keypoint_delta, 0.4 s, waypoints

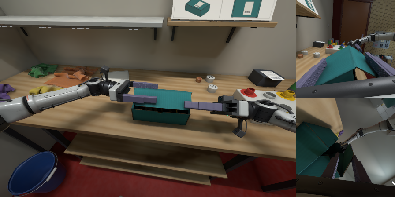R 139 273 268, -99 0 12, -8 -74 -66, 40. L 26 264 334, 99 0 -12, -12 -25 -96, 126. Base. Head 8 42. Camera 1211, 0 67 74, 100 0 0

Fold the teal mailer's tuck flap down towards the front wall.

R521500497500497497500503503 L500500500 B500500500
